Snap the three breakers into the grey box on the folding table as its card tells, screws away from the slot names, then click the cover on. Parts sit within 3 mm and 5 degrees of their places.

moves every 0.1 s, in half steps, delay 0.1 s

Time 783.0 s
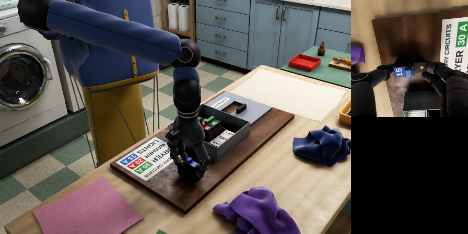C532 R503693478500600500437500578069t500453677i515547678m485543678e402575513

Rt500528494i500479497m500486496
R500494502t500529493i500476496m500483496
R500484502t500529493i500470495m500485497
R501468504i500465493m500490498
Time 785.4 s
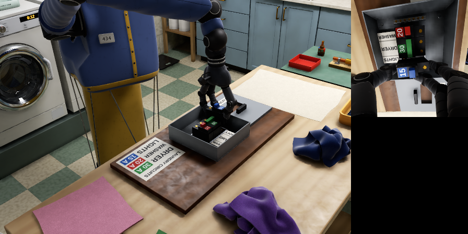C532 R531682538505600495438507578051t500461676i515551679m485518673e423562527

R500508502e500512494
Re500504498
hold
hold
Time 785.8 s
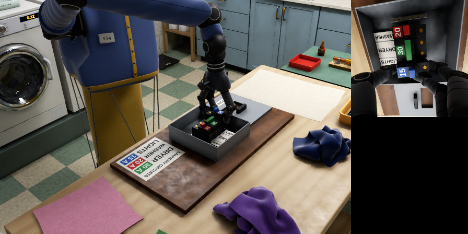C532 R531685538505600495438507578051t500461676i515551679m485518673e424564525

R500498500500500498500
R497502497
R495504497
R496506499498502500500
R497506503
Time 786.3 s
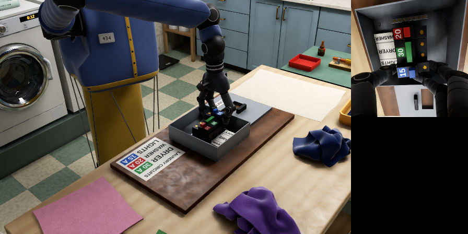C532 R530686537506600495438507578051t500461676i515551679m485518673e422565525

R495506505
R495504505500500502500
R499504502505500505500
R502508500508500508500
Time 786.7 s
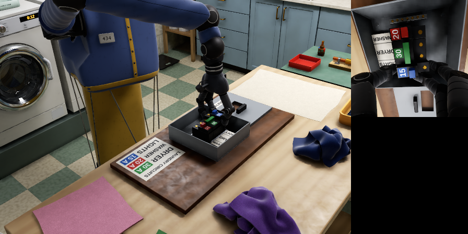C532 R529688538505600495438507578051t500461676i515551679m485518673e423566524

R504510499509500510500
R504510499506500509500
R502510501506500507500
R502510501
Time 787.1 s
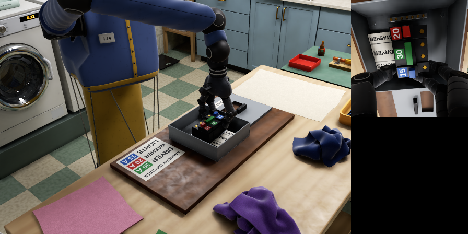C532 R530690537500600500438500579051t500461676i515551679m485518673e427568525

R500510502
R500512502
R500516502
R500520502
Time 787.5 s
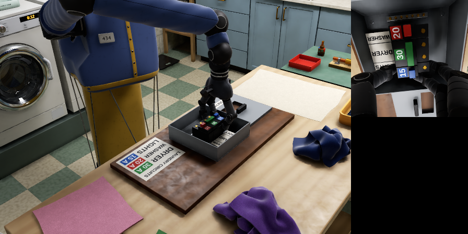C532 R530691537498600502438498579051t500461676i515551678m485518673e428569525

R500522502
R499522502t500526492i500466494
R499520502
R499514502
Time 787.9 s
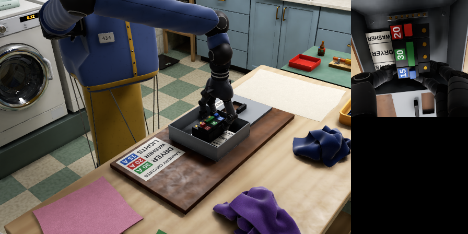C532 R531691537498600502438498579050t500462675i515552678m485518673e429570525

R497510505
R497504505
R497500505
R497496505e498496500
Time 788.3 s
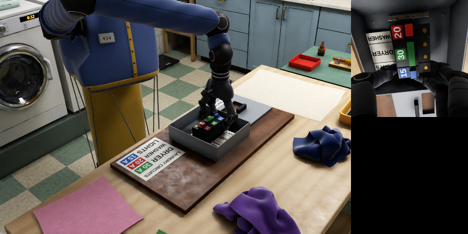C532 R531691536498600502438497578050t500463675i515553678m485518673e429570525

R497490505
R497488505
hold
hold
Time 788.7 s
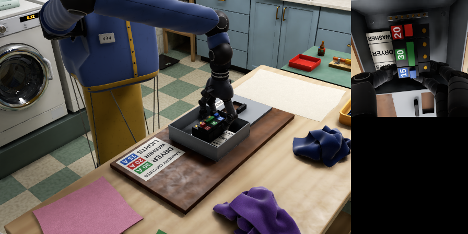C532 R531691537498600502438497578050t500462675i515553678m485518673e428568526

R499492504t500515497i500480498
R499494504t500502500i500498500
R499496502t500499500i500501500m500501500
R499496502t500498499i500503500m500503500
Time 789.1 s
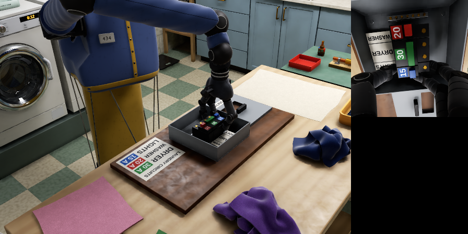C532 R531691537498600502438497578052t500460676i515553678m485518673e428568526

Rt500497499i500504500m500505500
Rt500493500i500507500m500513502
Rt500483501i500513500m500531504
Rt500486501i500509500m500530504
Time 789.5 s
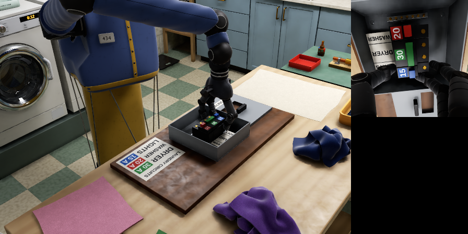C532 R530691537498600502438497578064t500455675i515559678m485526674e428568526

Ri500504500m500524503
Ri500497500
R501490504i500495499
R501480504i500493500m500502500
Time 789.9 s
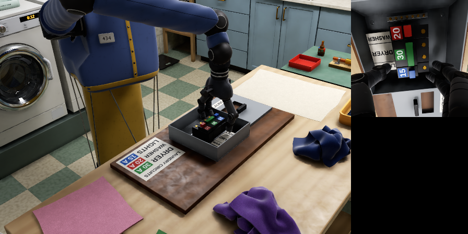C532 R530691537498600502438497578093t500443676i515564678m485554678e428568526

R500460502i500493500
R500440502i500494500m500501500
R504426507498508499500
R505422513497520495500
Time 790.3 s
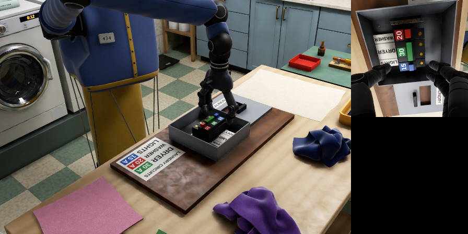C532 R530681537498600502439498579090t500443676i515557678m485555678e426564527

R509434518496540491500e480478503
R513450526495560487500e483492496
R519466534496572483500e482510486
R520478536499578480500e482522480
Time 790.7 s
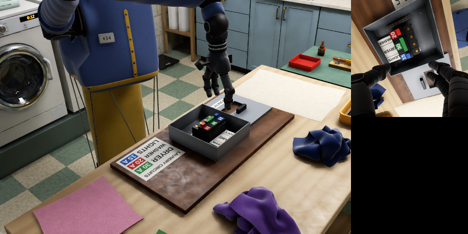C532 R532669540505600498463504593089t500443676i515556678m485555678e422558528

R520484536501580479500e487524481
R520484536505580478500e494526483
R520488536507580480500e498526486
R520494536512582481500e507530488
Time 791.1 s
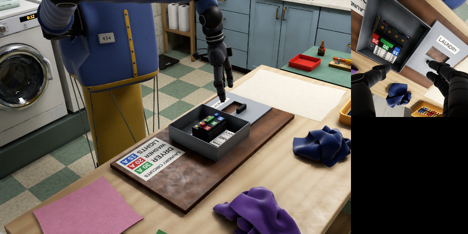C532 R537665548518598490530504595089t500443676i515556678m485555678e419562525

R522496540516584482500e516532490
R522502540519586485500e523534492
R522506538521586486500e528536497
R524508539524584488500e531538498
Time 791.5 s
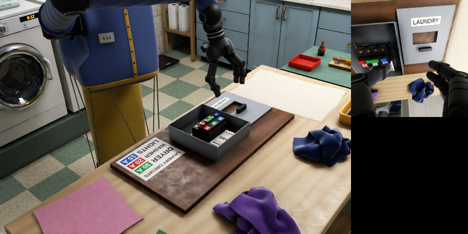C532 R542665556524596488580487558089t500443676i515556678m485555678e422568523

R522508538524586490500e531538498
R522506538524586490500e533536500
R522508540524586490500e533536502
R524506539524586490500e531524507
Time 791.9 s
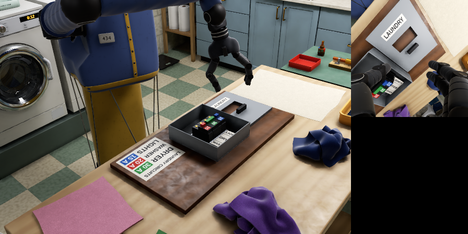C532 R546667564524597490597475494089t500443676i515556678m485555678e429575523

R522508538520580491500e524484521
R519504532516566492500e514450530
R512500524513546495500e506456523
R506500515509528496500e503492505
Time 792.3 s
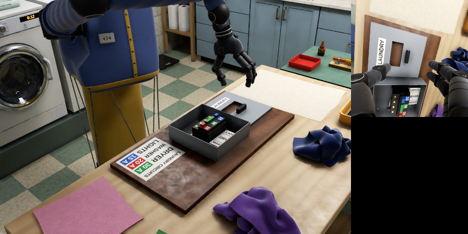C532 R551668570525596490577474442089t500443676i515556678m485555678e435572528

hold
R500500500502502500500
hold
hold
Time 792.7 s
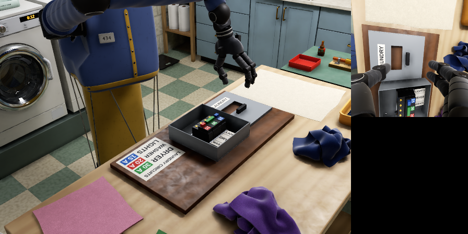C532 R551669571525596491571475434089t500443676i515556678m485555678e435570529

hold
R504506501501500504500t500502500i500498500m500499500e508498506
R508516498505500511500t500510500i500490500m500490500e521492517
R515530494509500520500t500512500i500488500m500488500e543492532
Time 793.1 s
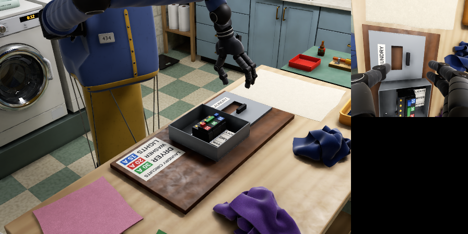C532 R552670571523597492572478434088t500444676i515555678m485555678e436570529

R523542492513500528500t500512500i500488500m500488500e564506540
R525552492514500531500t500512500i500488500m500488500e576516547
R521558493513500528500t500511500i500488500m500488500e575510553
R513558495507500519500t500511500i500488500m500488500e560516541
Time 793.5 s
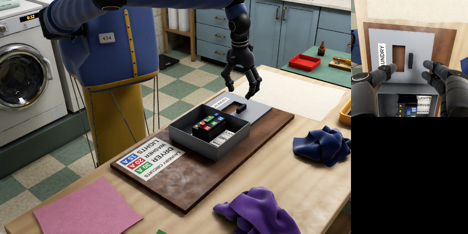C532 R555680569502600502574500433059t500459676i515540678m485540678e448570538

R507554496503500512500t500511500i500488500m500487500e540530519
R502550500t500502500i500498500m500497500e523534502
R499542502t500511497i500491498m500491497e511530495
R498528500t500504500i500496500m500497499e502522493
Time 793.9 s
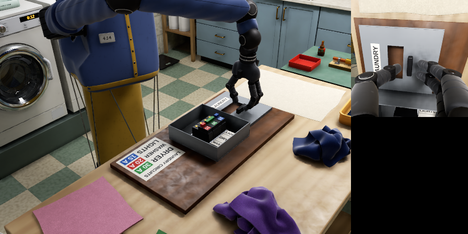C532 R557691569494600505574508433037t500469676i515529678m485528678e457574543

R498516500t500510498i500492498m500491498e500516494
R499506502t500499502i500500501m500500501e501510496
Rt500505499i500495499m500496500e502504500
Rt500497501i500502501m500503501
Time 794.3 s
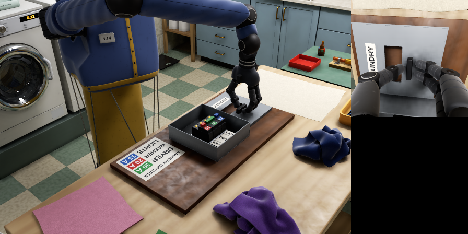C532 R557695568495600504574507433025t500475675i515524677m485523677e458577542

Rt500498501
Rm500503501
hold
R498498500
hold
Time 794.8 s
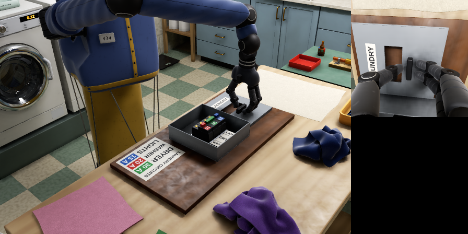C532 R557695569495600504574507433029t500473677i515525678m485525678e458577543

hold
hold
Rt500505500i500496500m500495500
hold
Rt500505500m500495500
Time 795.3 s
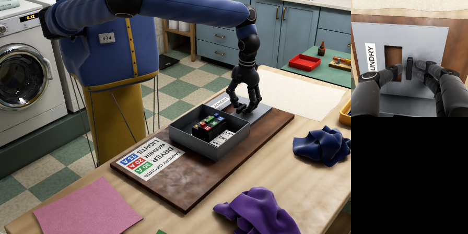C532 R557695568495600504574507433026t500475677i515524678m485524678e458577542

Rt500505500i500496500m500495500
Rt500505500i500496500m500495500
Rt500505500i500496500m500495500
Rt500505500i500496500m500495500
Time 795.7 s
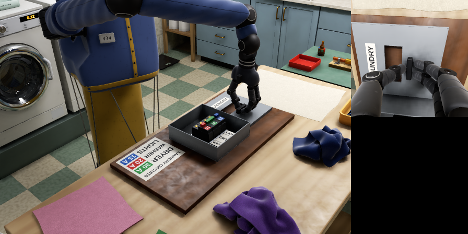C532 R557695568495600504574507433014t500481677i515519678m485518678e458577542

Rt500499500i500496500m500495500
Rt500499500i500496501m500500499
Ri500499500m500500499
Rt500513496i500494498m500492497
Rt500523490i500487494m500483494
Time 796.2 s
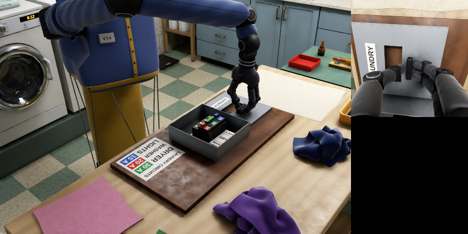C532 R557695568495600504574507433012t500481677i515516678m485516678e458577542

Rt500529485i500480491m500477490
hold
R499490502t500527486
R499478502
R499458502
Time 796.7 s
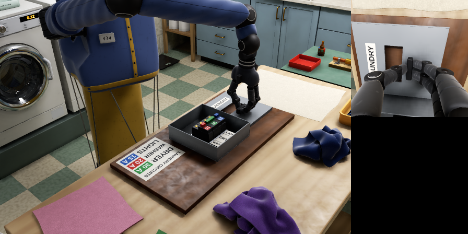C532 R557695568495600504574507433008t500485676i515515678m485515678e458577542

R498434500
R496414499500496500500e487452514
R493408498502488500500e484444517
R485422491502470500500e479444516
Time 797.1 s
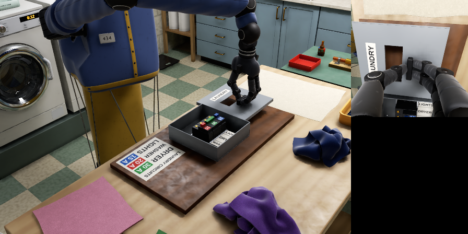C532 R556683568495600504575506434008t500485676i515515678m485515678e455570544

R475444484501450498500e473450507
R465464476501430496500e465454501
R460480471501416496500e458456496
R455490468501406496500e458458496
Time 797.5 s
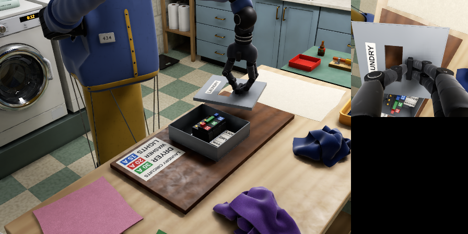C532 R552671564496600503593505464008t500485676i515515678m485515678e448558545

R455492468499404496500e458458498
R455492468499404496500e459456502
R455492468500404498500e460456506
R455492468498404499500e461458508
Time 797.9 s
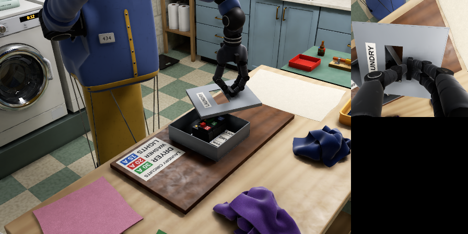C532 R542670557498600501594501534008t500485676i515515678m485515678e438548545

R457492470497404497500e461458510
R457490470497404497500e462456514
R455490468496406499500e463458516
R455492468496404499500e467462517
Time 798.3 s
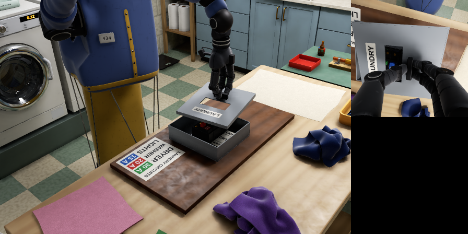C532 R533669550500600500548500588008t500485676i515515678m485515678e428538547

R457492468496404499500e468460519
R457492470494406500500e470462522
R457494470494406500500e473464523
R460500473492414500500e478470520
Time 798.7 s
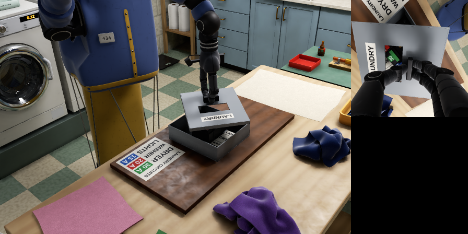C532 R523668542502600498478503598008t500485676i515515678m485515678e420529551

R466510480492428500500e481492497
R477522489492448500500e486516477
R486532495494470500500
R494530501494486501500
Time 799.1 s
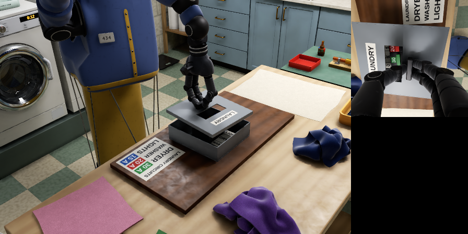C532 R515671537504600495431507572008t500485676i515515678m485515678e415526551

R500520506
R502510508496498499500
R499502504498500499500
hold
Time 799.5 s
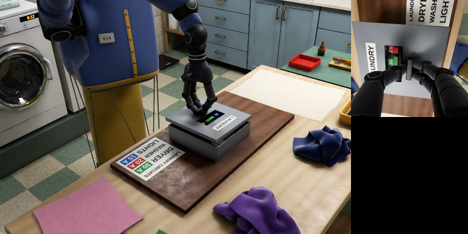C532 R515677537504600493426508567008t500485676i515515678m485515678e417528550

hold
hold
hold
Rt500526487i500480491m500477490
R503494503
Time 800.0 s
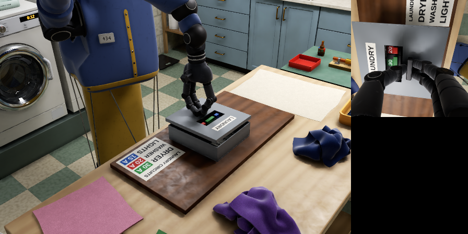C532 R514677537504600492426508567008t500485676i515515678m485515678e417528550

R505496503
R503496503
R501496504
hold
hold
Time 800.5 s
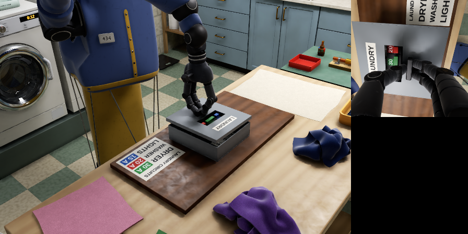C532 R515677537504600492426508567008t500484676i515515678m485514678e417528550

R500500502498498499500
R502504501
R502506501500498498500
R502506501
R500504500
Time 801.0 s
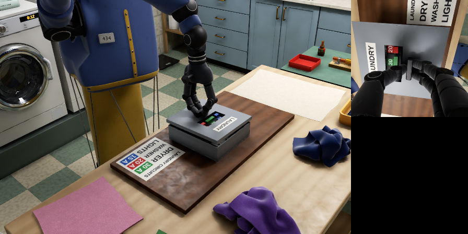C532 R515678537505600492425509566008t500484676i515515678m485514678e418529549

R501500498
R502498493e499516482
R500500494e495524472
R500502498502500500500e493528471
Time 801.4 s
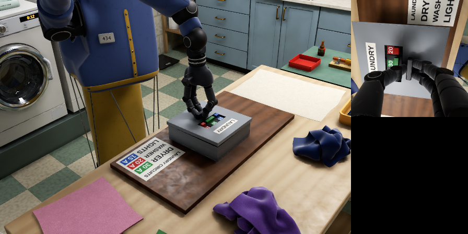C532 R515680536505600492425509566008t500484676i515515678m485514678e418531547

R500504502504500499500
R500506502504500499500
R501506504
R501508506
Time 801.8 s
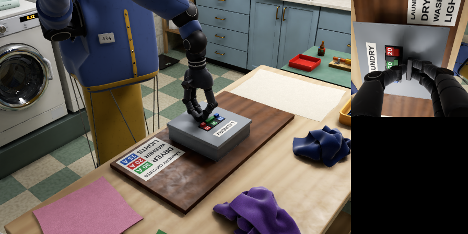C532 R515682535506600495425507566008t500484676i515515678m485514678e416535543

R501508504
R501510504
R501514504
R501518504
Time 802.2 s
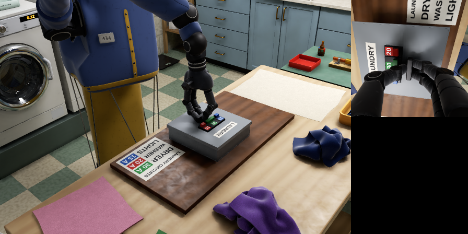C532 R515683535506600495425508566007t500484676i515515677m485514678e416535542

R501522504
R501522504t500527486i500481492m500479491
R500522502
R500518502
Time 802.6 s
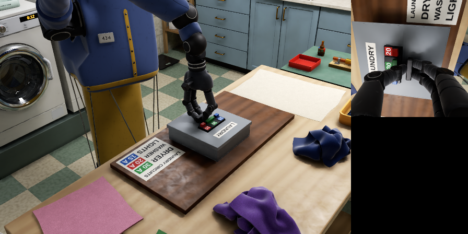C532 R515683535506600495425508566007t500485676i515515677m485514677e416536542

R501514504
R501508504
R501504504
R501500504
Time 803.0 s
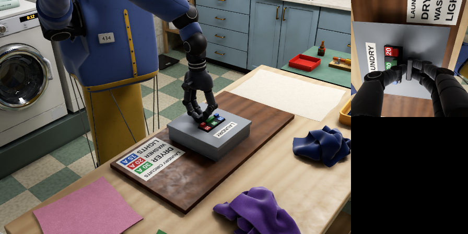C532 R515683535506600495425507566007t500485676i515515677m485514677e416536542

R501494504
R501490504
R501488504
hold
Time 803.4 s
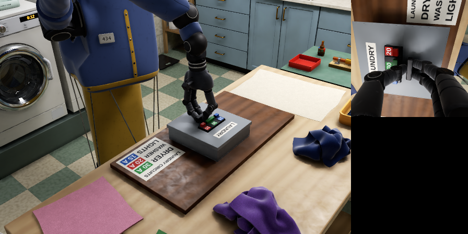C532 R515683535505600495425507566008t500485676i515515677m485515678e416536542

hold
R501494504500500500500t500514494i500490496m500489496
R499494504t500501500i500499500m500499500
Rt500499500i500501500m500501500
R498492507t500498500i500503500m500503500
R498486507t500497499i500504500m500504500
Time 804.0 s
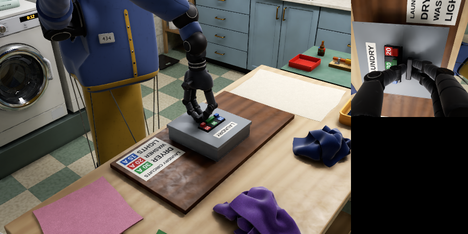C532 R515683536505600496425507566011t500482677i515516678m485516678e416536542

R498480507t500493499i500508500m500508500
R497472505t500484498i500516500m500516500
R499462504500500498500t500476499i500523500m500522500e488482511
R494442508494500491500t500478500i500522500m500522500e463466518
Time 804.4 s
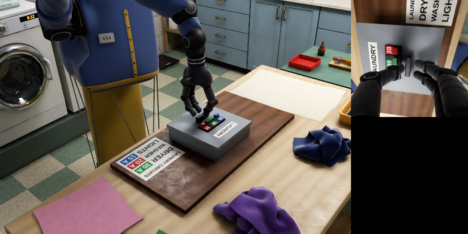C532 R514679536505600495425507566026t500474676i515524678m485523678e414533543

R485424512487500483500e432454517
R474414519478500469500t500495501e399448515
R466416527471500460500e383450517
R464422530468500456500e385458519
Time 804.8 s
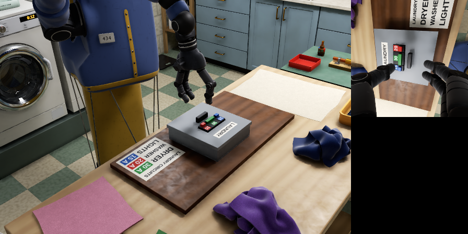C532 R512664538519597486427524565068t500453676i515544678m485544678e399523547

R468430527471500458500m500501500e399468517
R477448522477500467500e429478512
R485468514486500479500e456490507
R496484507494500491500e477498500
